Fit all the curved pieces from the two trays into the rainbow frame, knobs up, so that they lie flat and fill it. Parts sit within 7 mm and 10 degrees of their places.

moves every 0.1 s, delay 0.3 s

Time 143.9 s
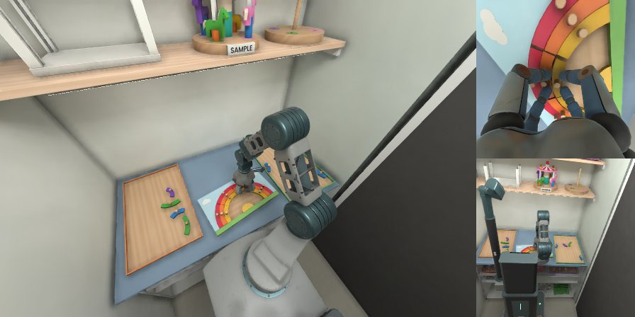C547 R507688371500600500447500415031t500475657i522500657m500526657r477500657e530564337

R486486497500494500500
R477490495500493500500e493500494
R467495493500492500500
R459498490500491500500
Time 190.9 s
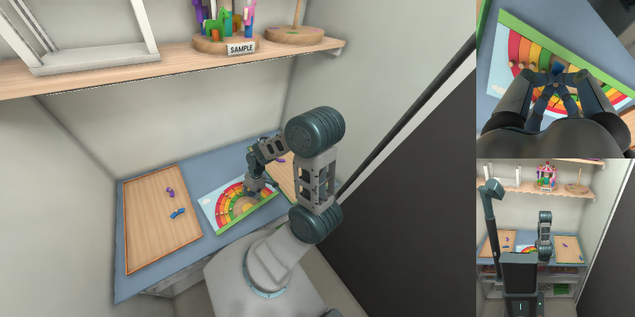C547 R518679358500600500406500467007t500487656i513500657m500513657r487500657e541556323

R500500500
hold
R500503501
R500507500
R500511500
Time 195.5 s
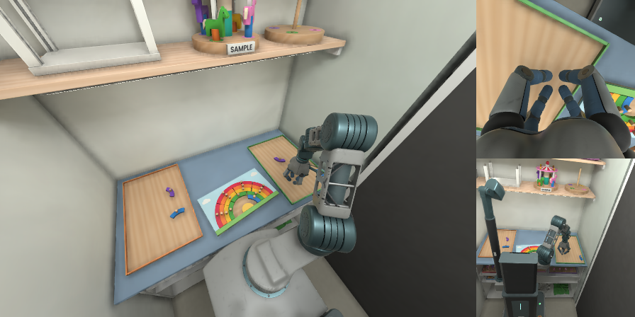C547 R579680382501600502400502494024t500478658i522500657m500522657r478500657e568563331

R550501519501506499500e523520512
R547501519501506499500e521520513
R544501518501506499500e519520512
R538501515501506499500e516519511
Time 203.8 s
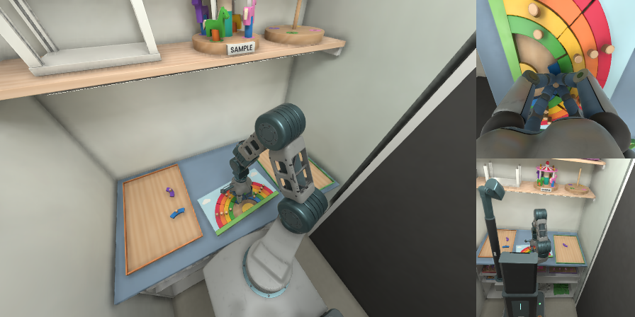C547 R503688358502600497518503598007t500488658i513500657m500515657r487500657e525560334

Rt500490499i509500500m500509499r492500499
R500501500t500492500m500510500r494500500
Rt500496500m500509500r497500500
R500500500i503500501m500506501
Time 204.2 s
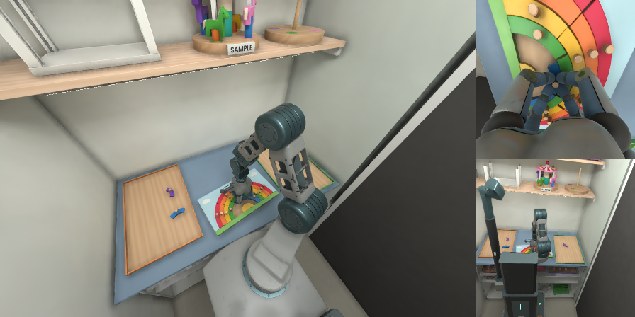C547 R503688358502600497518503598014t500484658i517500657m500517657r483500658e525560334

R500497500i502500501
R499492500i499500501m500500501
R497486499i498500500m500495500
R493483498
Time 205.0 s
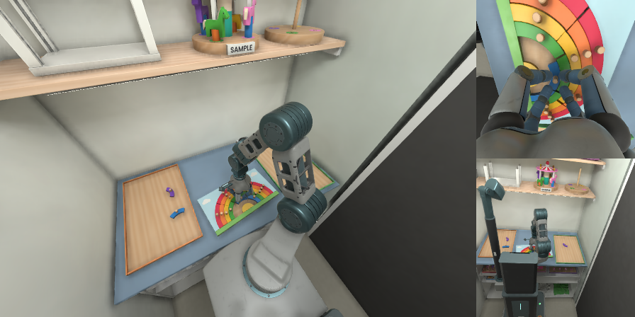C547 R501682357502600497518503598026t500478658i522500658m500523657r478500657e527557330

R449501488
R446501487e469507500
R444501488500499500500e466511501
R444501488501499500500
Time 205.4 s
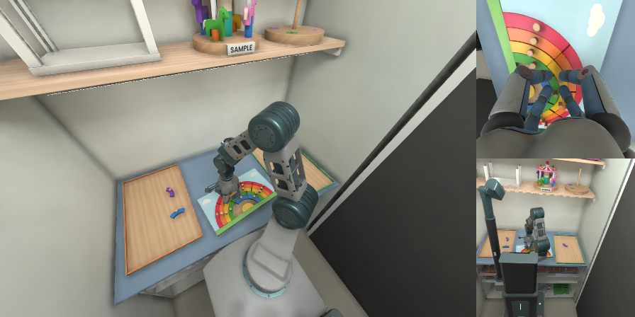C547 R485680354501600498517502599025t500478658i522500657m500522657r478500657e521557329

R444501487501499501500
R444501487
R444501488500499501500
R444501488501499501500
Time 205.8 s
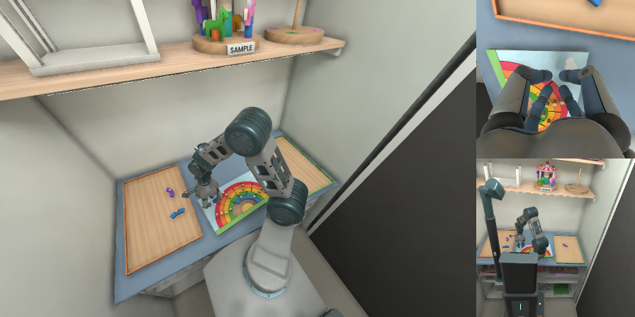C547 R461680348502600499516501599025t500478658i522500657m500522657r478500657e506561330

R447501488501499501500
R453501489501499501500
R463502492
R472504494501499501500
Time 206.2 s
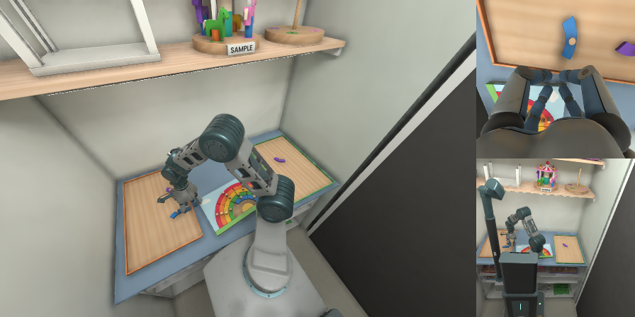C547 R438681343501600499515501599025t500478658i522500657m500522657r479500657e490565329

R483506496
R491506498
R497505500
hold
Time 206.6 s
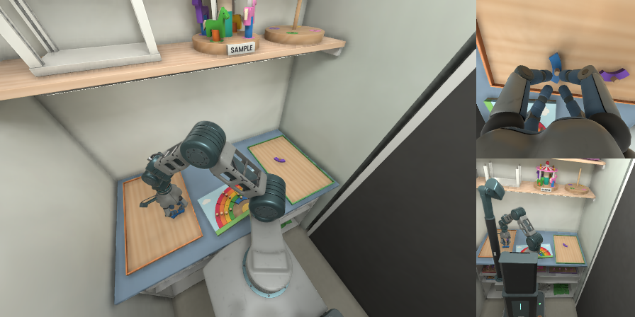C547 R423682340501600500514500599025t500478658i522500657m500522657r479500657e478570328

R500501500
hold
hold
R500506500500499500500
R500511499
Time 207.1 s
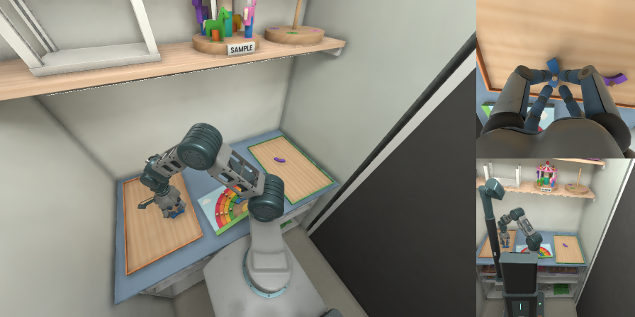C547 R422683339500600500513500599025t500478658i522500657m500522657r479500657e475571327

R500513499
R500511500t500505500i495500500m500495500r505500500
R500508500
R500505500t500506500i495500500m500495500r505500500
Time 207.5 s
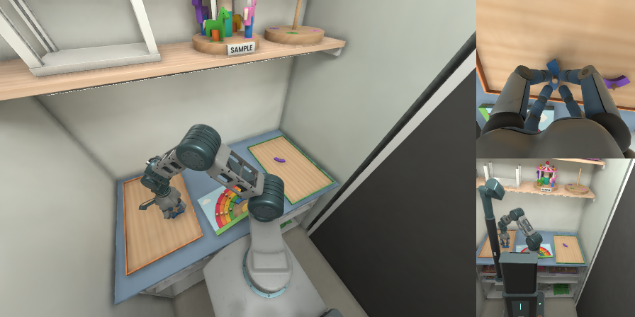C547 R422686339500600500513500599025t500478658i522500657m500522657r479500657e474572328

Rt500506500i495500500m500495500r505500500
R500501500t500506500i495500500m500495500r505500500
Rt500506500i495500500m500495500r505500500
Rt500501500i495500500m500500499r501500500
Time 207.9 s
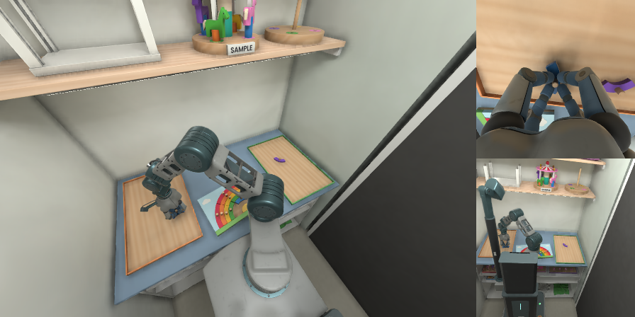C547 R422689339500600500513500599015t500483658i518500658m500518658r483500658e472574328

R500499500t500504497i496500497m500494497r505500497
R500496500t500507495i490500494m500488494r511500494
R500489500t500511494i485500491m500483491r517500491
R501484500500499500500r516500491
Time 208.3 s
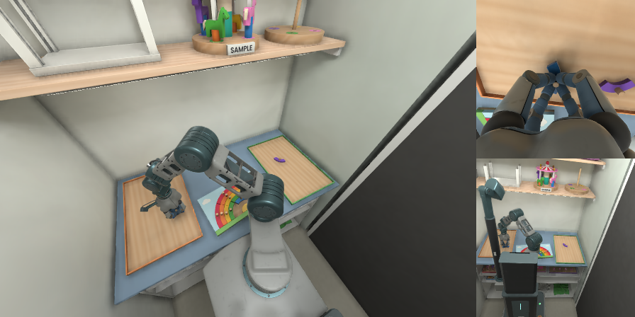C547 R422689339500600500513500599010t500487659i514500659m500516658r485500659e472574328

R503480500500497500500
R508480500500495500500
R515483501500491500500e520492499
R523488501500488500500
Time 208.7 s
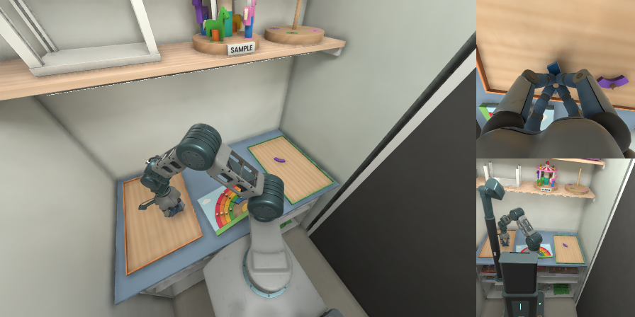C547 R422685339500600500512500599007t500488657i513500657m500514657r487500657e474572327

R533493502500486500500
R540496502500485500500
R547499502499484499500
R550500502499484499500
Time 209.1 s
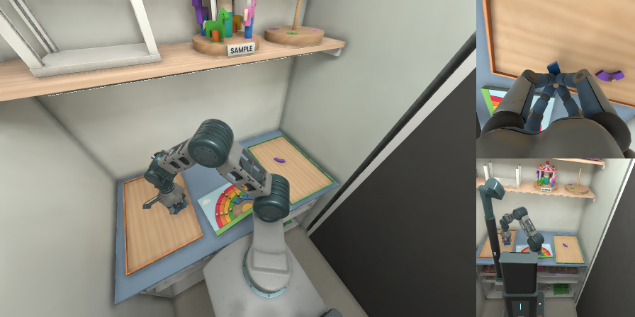C547 R429678339500600501497499600007t500488657i513500657m500514657r487500657e482568327

R551501502500485500500
R551501502500485500500
R551501502500485499500
R551501502500485499500
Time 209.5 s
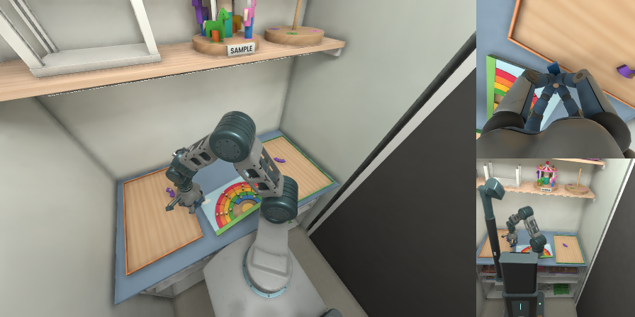C547 R449677340500600500475500597007t500488657i513500657m500514657r487500657e497562326

R551500502500485499500
R551500502500485499500
R547501502500485499500e536496490
R543501501500485500500e533499490
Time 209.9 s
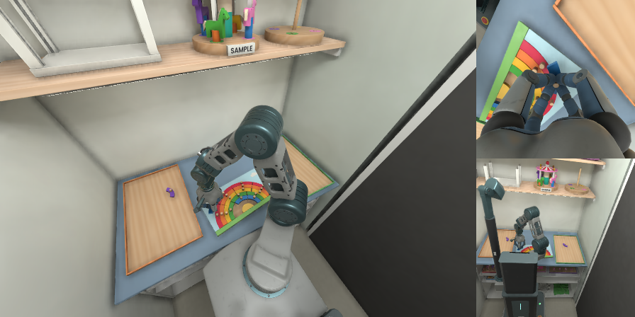C547 R471677341499600501454499589007t500488657i513500657m500514657r487500657e512557324

R535502501499486500500e525501492
R525504501499487499500e516501494
R515506501500490499500e507503497
R508507500500494499500e502502499
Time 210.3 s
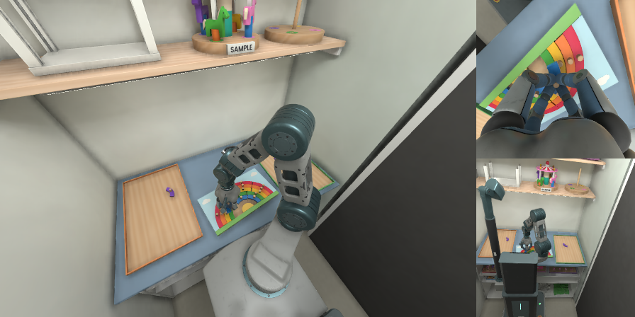C547 R490677342499600501436499577007t500488657i513500657m500514657r487500657e526554320

R503505500500497500500e499504500
R501503501
hold
R500501500
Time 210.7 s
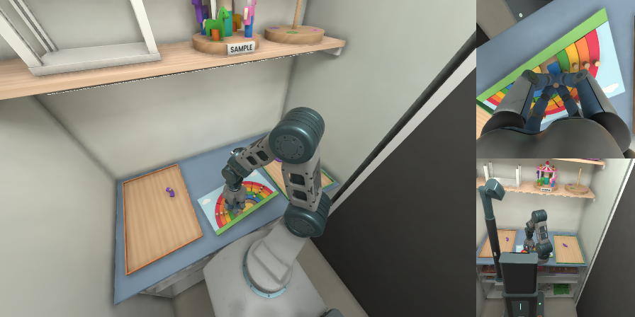C547 R496679342500600500427500568007t500488657i513500657m500514657r487500657e531555319

hold
hold
hold
R500505500
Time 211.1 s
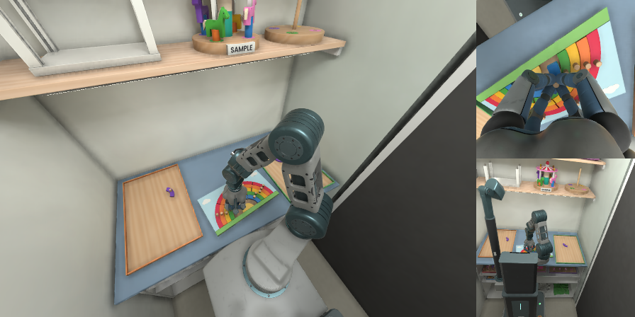C547 R496680342500600500426500567007t500488657i513500657m500514657r487500657e531556319

R501510500500499500500
R501512500
R501512499
R500511499
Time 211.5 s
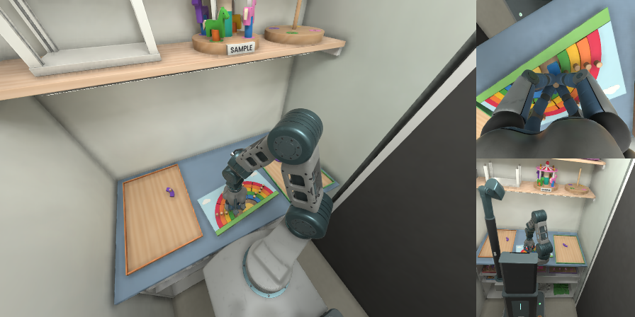C547 R496680342500600500426500568007t500488657i513500657m500514657r487500657e530556319

R500510500
R498508500
R497507499
R497505498
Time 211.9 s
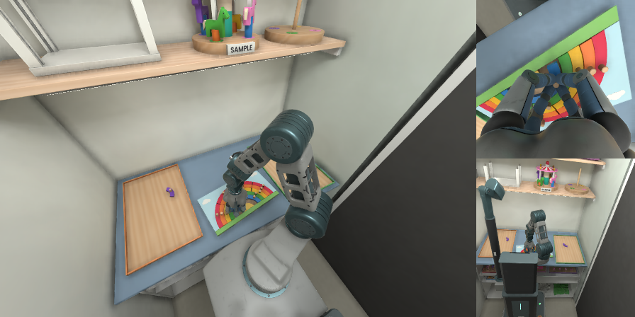C547 R496686342500600500426500567007t500488657i513500657m500514657r487500657e527558321

R498504499t500509495i486501492m499483491r515501491
Ri486501492m499483491r515501491
Ri486501492m499484491r515501491
R500501500i486501492m499484491r515501491
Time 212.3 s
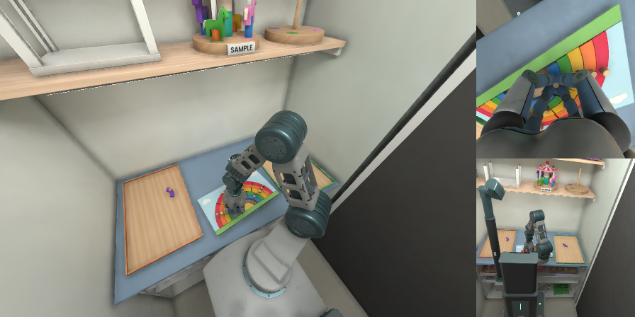C547 R495688341500600500426500567007t500488657i513500657m500514657r487500657e524559323

Ri486501492m499484491r515501492
Ri486501492m499484491r515501492
Rt500505498i493501496m500492496r508501496
Rt500500499i501500500m500500501r500500499
Rt500498500i502500500m500502500r498500500
Rt500496500i504500500m500504500r496500500
Rt500492500i507500500m500508500r493500500
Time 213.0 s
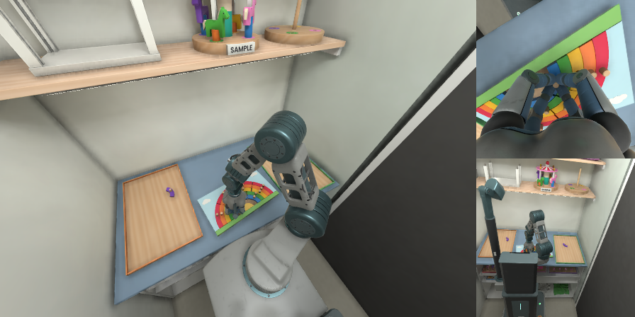C547 R495688341500600500426500567007t500488657i513500657m500514657r487500657e524559323

Rt500491500i507500500m500509500r493500500
Rt500492500i505500500m500508500
Rm500506500
R500499500
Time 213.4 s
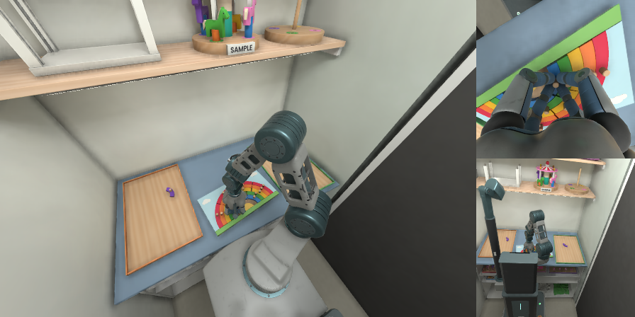C547 R495688341500600500426500567012t500485657i516500657m500517657r484500657e524559323

R500494500t500501500i497500499m500497499r503500499
R498489501t500506498i491500497m500490497r509500497
R496485501t500510496i486500494m500484494r514500494
R489484504500499500500t500500501i501500500m500501500r500500501
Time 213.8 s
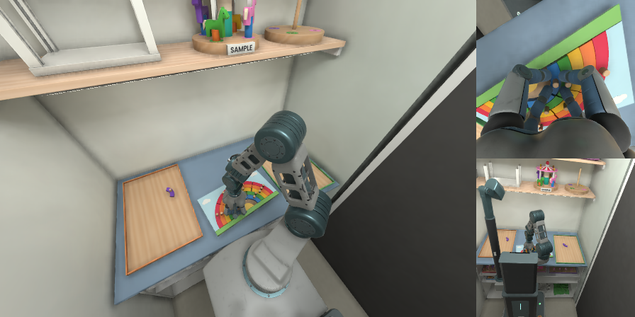C547 R495688341500600500426500567030t500476657i521500657m500525657r478500657e524559323

R480487506t500497502i507500503m500504503r494500503
R470493509500499500500
R460498513500499500500
R453500515
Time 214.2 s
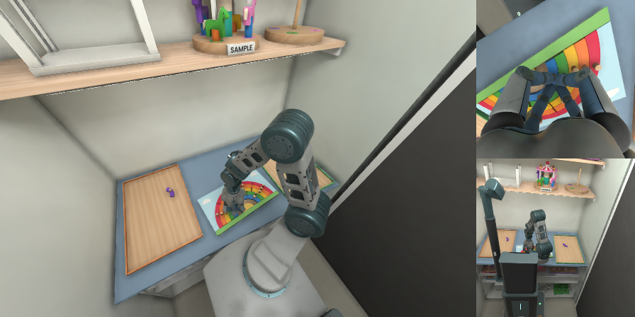C547 R493682342500600500425499566013t500483655i512500654m500515654r487500654e527557321

R449501516500499500500
R447501517500498500500r499500500e466517514
R446501518e464518515
R446501517501499500500e462516514
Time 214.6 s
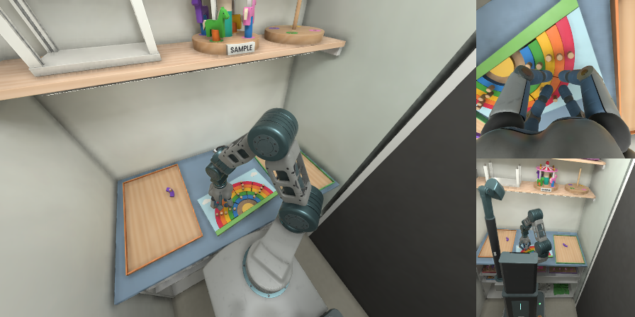C547 R477680347500600500424500565024t500479657i521500658m500522658r479500658e518559325

R445501517501499500500e462516513
R446500517e464518512
R447500517500499501500
R446501517500498501500
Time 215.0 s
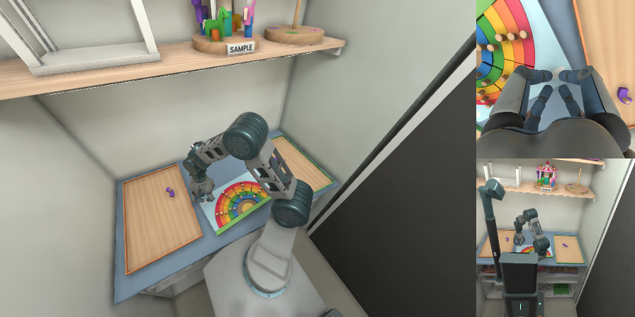C547 R455680354500600500423500564024t500479657i521500658m500522658r479500658e502566331

R445501517
R448501517501499501500
R452501516501499501500
R459502513
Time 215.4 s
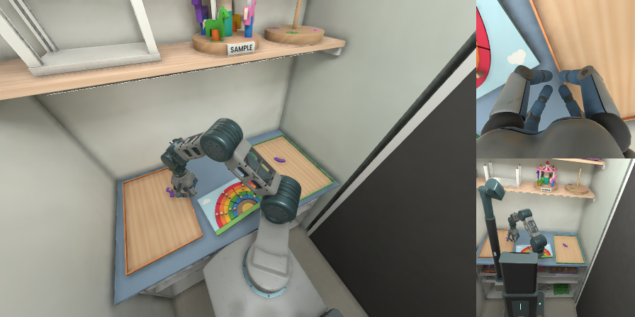C547 R432680361501600499422501563024t500479657i521500658m500522658r478500658e486574337

R467503510501499500500
R478505507
R488506504500499501500
R495506502
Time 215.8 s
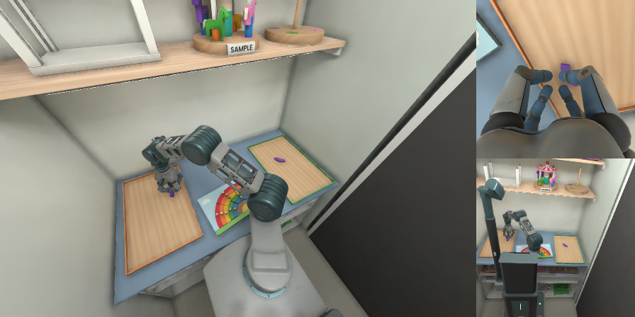C547 R412680368500600500421501561024t500479657i521500658m500522658r478500658e470583341

R498504501
hold
R500501500
hold
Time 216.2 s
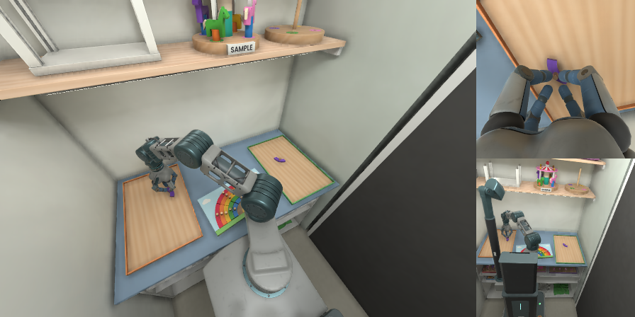C547 R406682370500600500420500560024t500479657i521500658m500522658r478500658e465587342

hold
hold
R501505500
R501511500
